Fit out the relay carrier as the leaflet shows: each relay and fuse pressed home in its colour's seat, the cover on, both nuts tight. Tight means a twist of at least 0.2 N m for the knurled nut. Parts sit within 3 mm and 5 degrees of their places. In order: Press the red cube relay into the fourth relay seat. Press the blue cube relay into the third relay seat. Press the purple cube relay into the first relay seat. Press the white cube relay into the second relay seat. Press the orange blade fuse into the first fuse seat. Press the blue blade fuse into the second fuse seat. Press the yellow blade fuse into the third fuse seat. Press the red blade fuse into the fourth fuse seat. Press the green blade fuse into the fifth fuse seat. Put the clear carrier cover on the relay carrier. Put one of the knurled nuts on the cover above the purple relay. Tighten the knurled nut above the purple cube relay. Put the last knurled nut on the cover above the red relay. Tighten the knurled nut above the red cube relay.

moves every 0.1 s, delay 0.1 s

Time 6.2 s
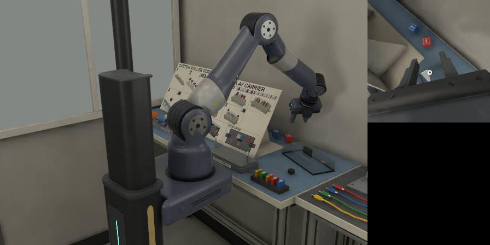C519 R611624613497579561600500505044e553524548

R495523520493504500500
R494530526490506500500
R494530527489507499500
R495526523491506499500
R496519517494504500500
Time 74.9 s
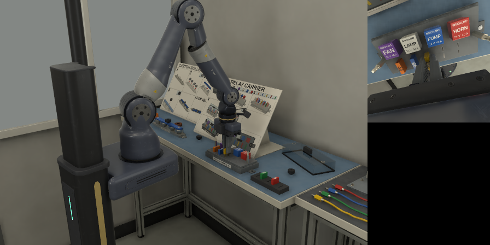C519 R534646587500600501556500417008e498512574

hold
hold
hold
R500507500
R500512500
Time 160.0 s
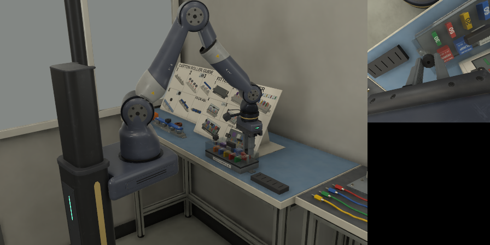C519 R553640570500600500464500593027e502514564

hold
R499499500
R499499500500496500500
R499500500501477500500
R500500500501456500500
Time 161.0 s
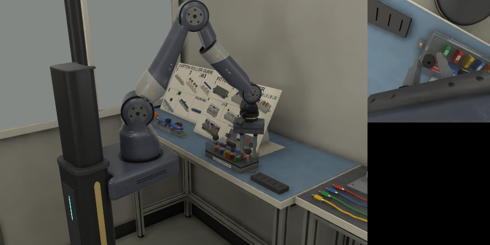C519 R553640570501600500401501514033e502514564

R500500500500445500500
R499500500500445500500
R499499499500446501500
R499499499500445501500
R500500500500445500500
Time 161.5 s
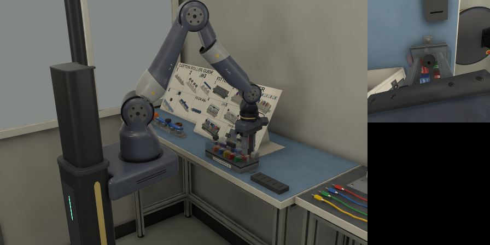C519 R553640570501600500446500416033e502514564

R500500500500445500500
R500500500500446500500
R500500500500446500500
R499499500500446501500
R499499500500446501500
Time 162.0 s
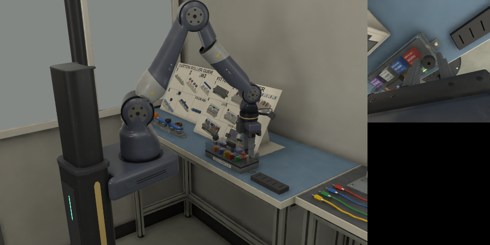C519 R553640570501600500545499411033e502514564

R500500499500446500500
R500500499500445500500
R499500500500446500500
R499499500500446500500
R500499500500445500500
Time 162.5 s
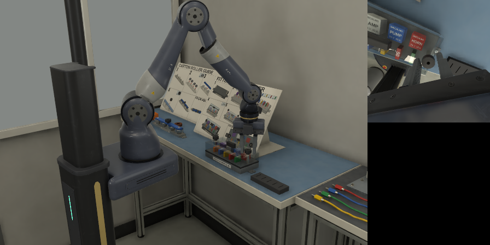C519 R553640570501600500600499493033e502514564

R500500500500445500500
R499500500500446500500
R499499500500445500500
R500499500500445500500
R500500499500445501500
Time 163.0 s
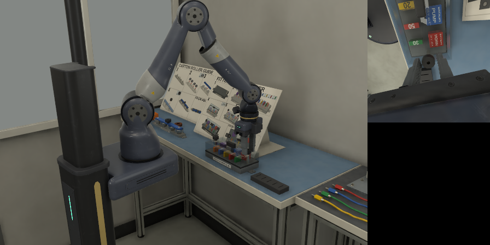C519 R553640570501600500557499582033e502513564

R499500499500450501500
R500500500500469500500
hold
hold
R499499499500500500500
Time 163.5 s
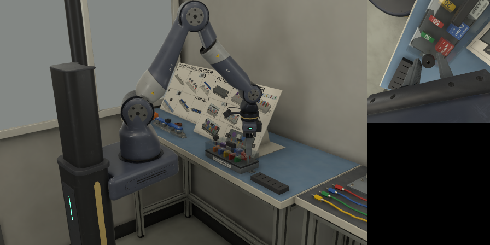C519 R553640570501600500512500599033e502514564

hold
hold
R500500500500500500467
hold
hold
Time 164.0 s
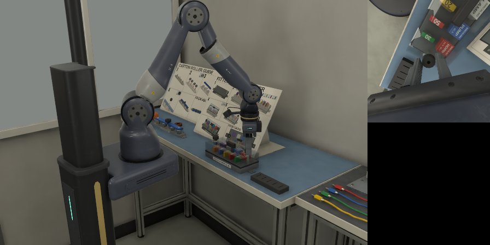C519 R553640570500600500512500599026e502514564

hold
R499499500500504500500
R499499500500523499500
R499500500500543499500
R499500500500552500500
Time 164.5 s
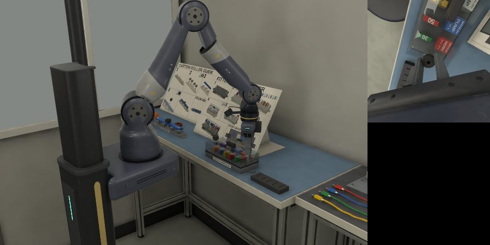C519 R553640570501600500544500590024e502514564

R500500500501554500500
R500500500500555500500
R500500501500555500500
R500500501500554499500
R500500501500555499500
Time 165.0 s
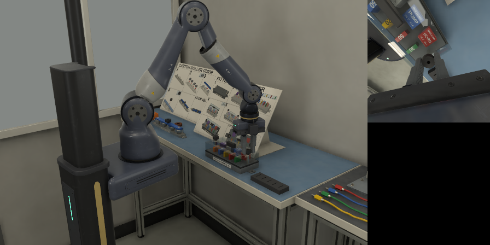C519 R553640570500600500600500507024e502514564

R500500501500554499500
R501500501500554499500
R501500501500555499500
R501500501500554499500
R501500500500555499500
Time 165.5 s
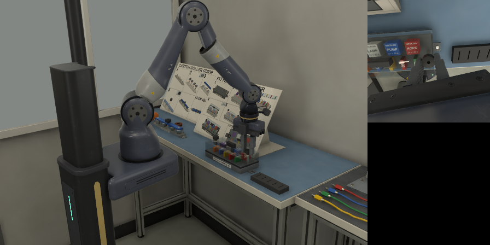C519 R552640570500600500558500419024e502514564

R501500500499556499500
R501500500499555499500
R501500500499554499500
R501500500500554499500
R501500500500555499500
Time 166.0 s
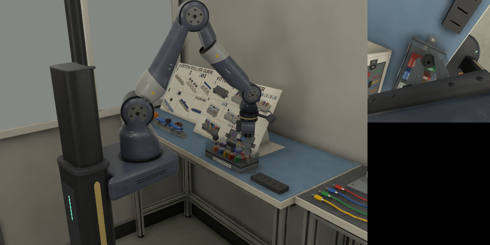C519 R552640570501600500459500409024e502514564

R501500500499554500500
R501500499499555500500
R501500499500555499500
R501500499500555499500
R501500499499554500500
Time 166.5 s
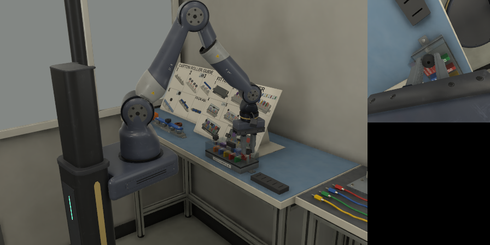C519 R553640571500600500401500489024e502514564

R501500499499554500500
R500500499500554499500
R500500499500554499500
R500500499499555499500
R500500499499551500500
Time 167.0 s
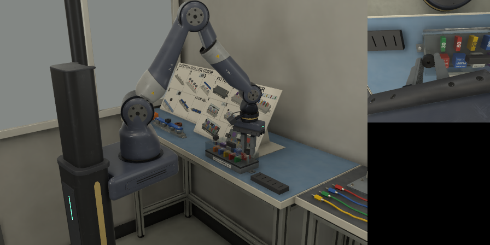C519 R553640570501600500439500579024e502514564

R500499499499532500500
R500499499500512500500
hold
hold
R500499499500499500510
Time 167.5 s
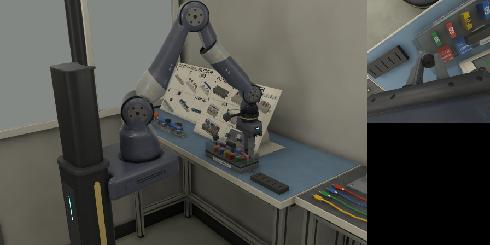C519 R553640570500600500464500593024e502514564

R500499499500499500509
R499500500
R499500500
R499500500500496500500
R500499500500477500500
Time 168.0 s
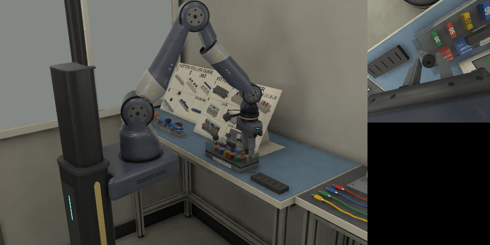C519 R553640570500600500461500592033e502514564

R500499500500457500500
R499500500500448500500
R499500500500445500500
R500500500500446500500
R500499499500446500500
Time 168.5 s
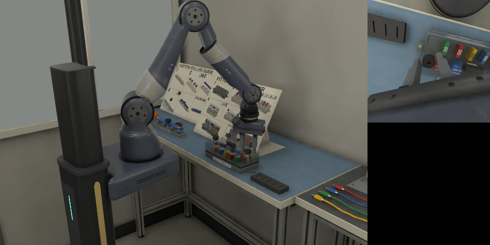C519 R553640570501600500406501534033e502514564

R499499499500445500500
R499500500500446500500
R500500500500446500500
R500500500500445501500
R499499500500445501500
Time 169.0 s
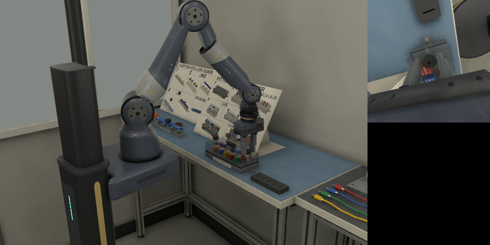C519 R553640570501600500430500429033e502514564

R499500500500445500500
R500500499500446500500
R500499499500446501500
R500499500500445501500
R500500500500445500500
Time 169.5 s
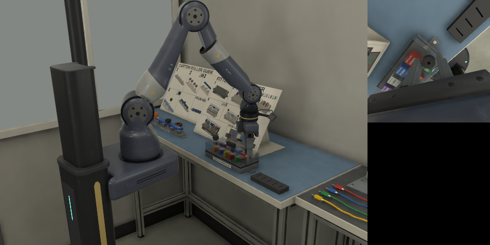C519 R553640570501600500515499401033e502514564

R499500500500446500500
R499500500500446500500
R500499500500446500500
R500499499500445500500
R499499499500445501500
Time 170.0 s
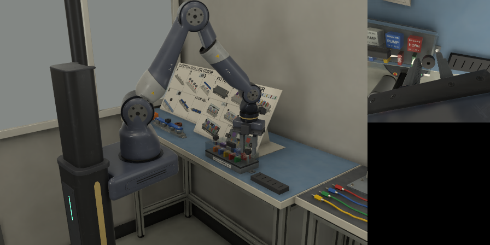C519 R553640570501600500596499473033e502514564

R499500500500446501500
R500500500500445500500
R500500500500446500500
R499500500500445500500
R499500500501445500500
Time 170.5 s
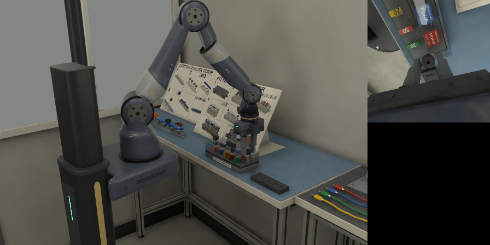C519 R553640570501600500573500568033e502514564

R500499500501445500500
R500499499500449500500
R500499499500469500500
R499500500500489500500
hold
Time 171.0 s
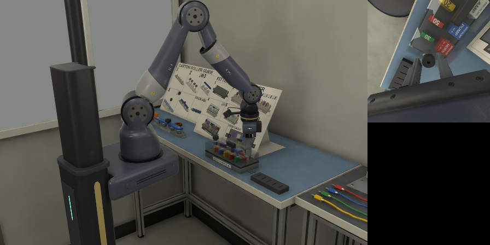C519 R553640570501600500512500599033e502514564

R499500500500500500500
hold
R500499500500500500467
hold
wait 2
R500500500500504500500
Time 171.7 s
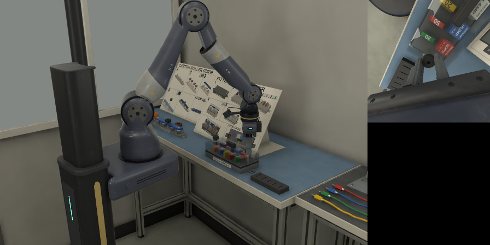C519 R553640570501600500512500599024e502514564

R500500500500523500500
R499500500500543500500
R499500500500553500500
R500500500500554500500
R500500500500555500500
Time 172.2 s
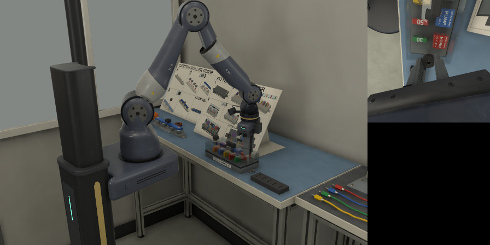C519 R553640570501600500569499572023e502514563

R500500500500555499500
R500500501499555499500
R500500501500555500500
R500500501500554500500
R500500501500554500500
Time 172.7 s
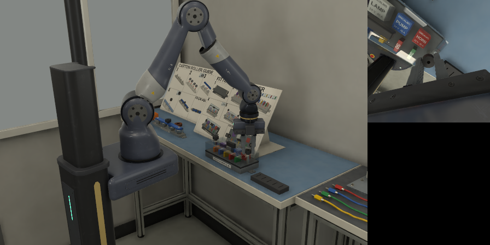C519 R553640570501600500599499487023e502514564

R501500501500554499500
R501500501500554499500
R501500500500554499500
R501500500500555499500
R501500500500555499500
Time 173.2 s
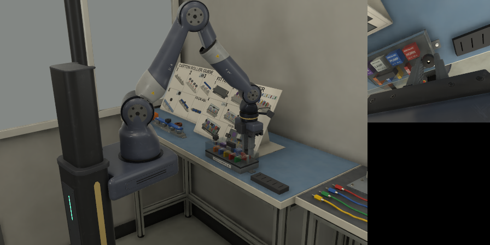C519 R552640570500600500531500405023e502514564

R501500500500555499500
R501500500499554499500
R501500500499555499500
R501500500499555499500
R501500499499554499500
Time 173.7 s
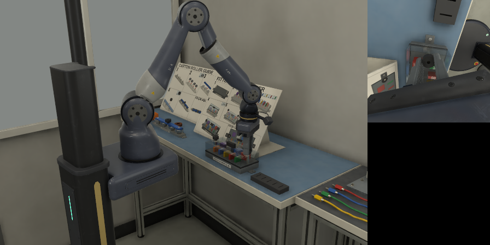C519 R552640570500600500433500426023e502514564

R501500499499554499500
R501500499499554499500
R501500499500555500500
R500500499500555500500
R500500499499554500500
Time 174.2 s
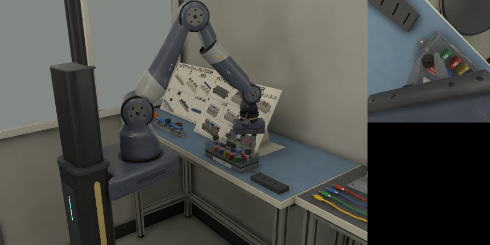C519 R553640571500600500402500520023e502514564

R500500499499554500500
R500500499499554500500
R500500499500552500500
R500500499500532500500
hold
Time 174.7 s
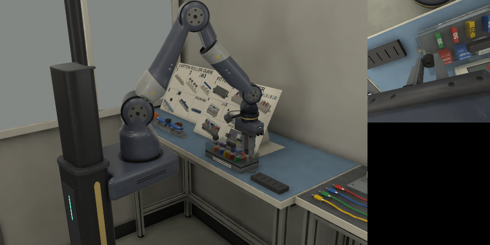C519 R553640570500600500455500589023e502514564

hold
hold
R500500499499500500510
hold
hold
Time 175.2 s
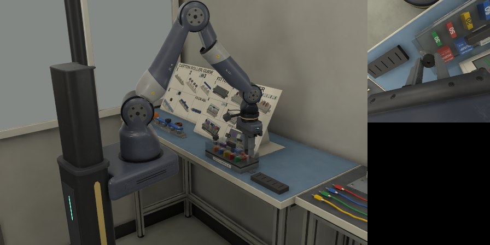C519 R553640570500600500464500593030e502514564

hold
R499499500500488500500
R499499500501467500500
R499500500501452500500
R500500500500448500500
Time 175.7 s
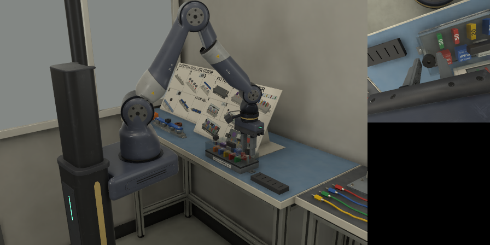C519 R553640570500600500436500577033e502514564

R500500500500447500500
R499499500500447500500
R499499500500447500500
R500500500500447500500
R500500499500447500500
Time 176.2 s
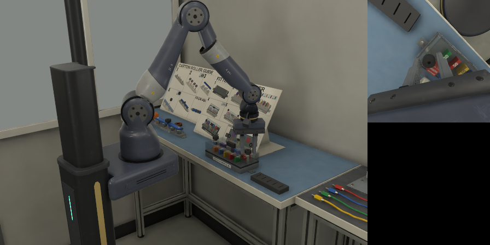C519 R553640570501600500401501487033e502514564

R499499499500448500500
R499499500500448501500
R500500500500447501500
R500500500500448500500
R500500500500447500500
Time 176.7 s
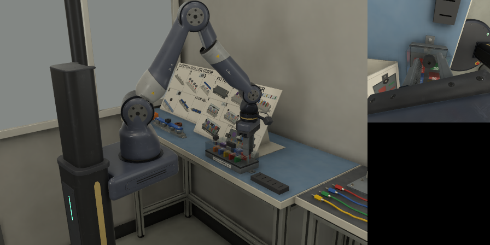C519 R553640570501600500467500406033e502514564

R499499500500447500500
R499500500500447500500
R500500499500448501500
R500500499500447501500
R500499500500458500500
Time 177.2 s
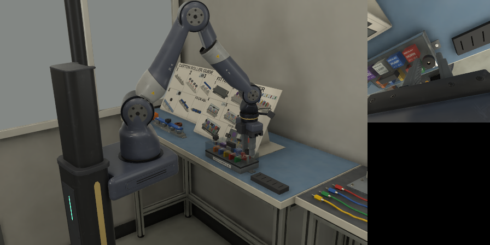C519 R553641570501600500561499421033e502514564

R499499500500480500500
hold
hold
R500500500500501500467
hold
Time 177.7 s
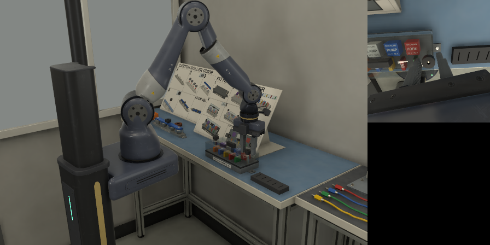C519 R553640570501600500574499433029e502514564

hold
hold
R500500499500504499500
R500500499500523499500
R500500499500543500500
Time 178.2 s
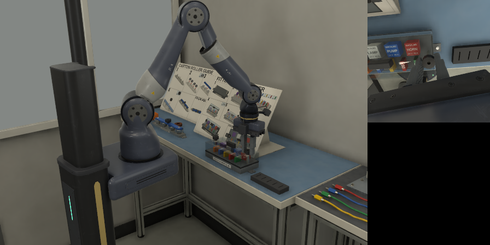C519 R553640570501600500563499423025e502514564

R500500499500552500500
R500500499500554500500
R500500500500555500500
R500500500499555500500
R500500500499555500500
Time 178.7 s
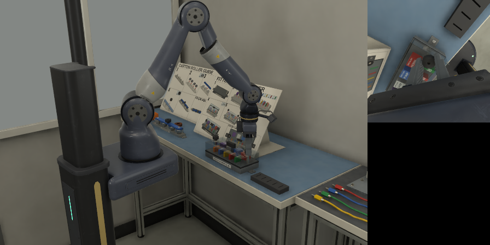C519 R553641570500600500469500405025e502514564

R500500500499555499500
R500499500499554499500
R500499500500553500500
R500499500500554500500
R500499500500554500500
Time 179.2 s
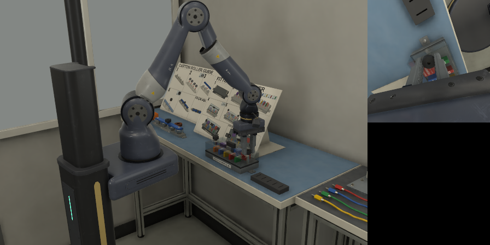C519 R553641570501600500403501477025e502514564

R500499500500555500500
R500499501500552500500
R500499500500532500500
R500500500500513499500
hold
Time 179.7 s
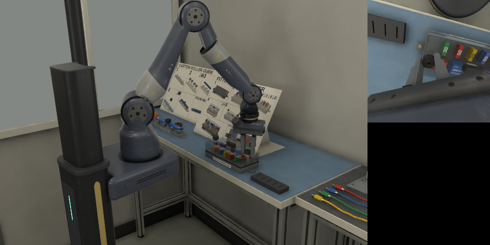C519 R553641570501600500411500545024e502514564

R500500500500500500500
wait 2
R500500500500524500500
R500500500500544500500
R500500499500533500500
hold
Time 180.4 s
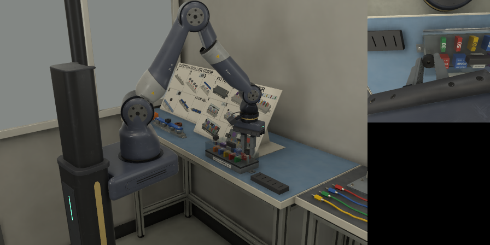C519 R553641570501600500434500575023e502514564

R500500499500504500500
hold
hold
R500500499500502500519
hold
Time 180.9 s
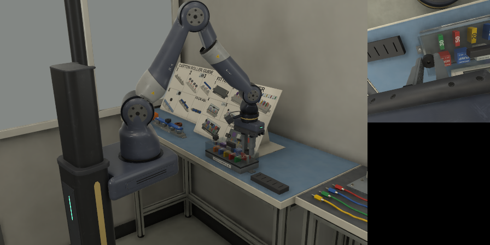C519 R553641570500600500437500578023e502514564

hold
R499499500
R499497500
R499486500
R498474501500497500500
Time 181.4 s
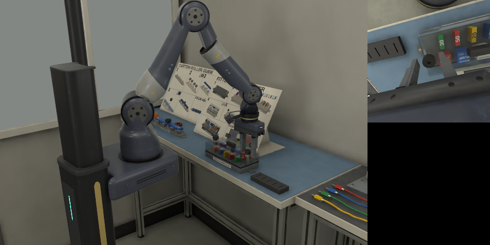C519 R553640570500600500438500579042e502514564

R490470504500482500500
R482472506500467500500
R481474507500463500500
R483475506500467501500
R486478505500474501500
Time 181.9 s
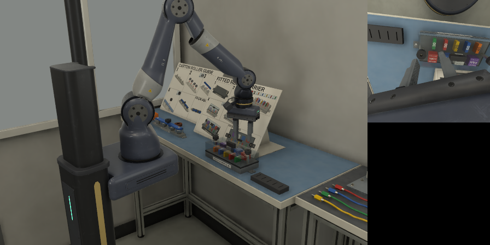C519 R546624573501600500410501543042e485505563

R488481504500481501500
R493488502500490501500
hold
hold
hold
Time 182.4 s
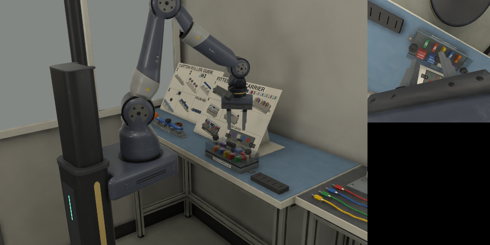C519 R542618575500600500402500520042e480503563

hold
hold
hold
hold
hold
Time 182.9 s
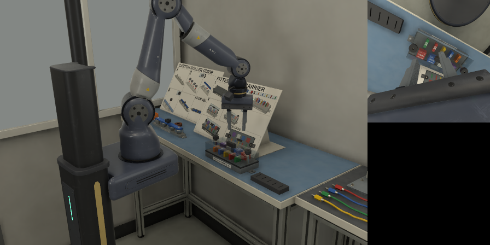C519 R542618575500600500402500521042e480503563

hold
hold
hold
hold
hold
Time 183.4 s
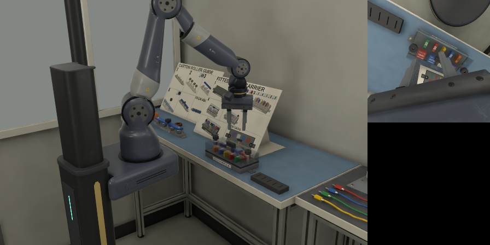C519 R542618575500600500402500521042e480503563

done
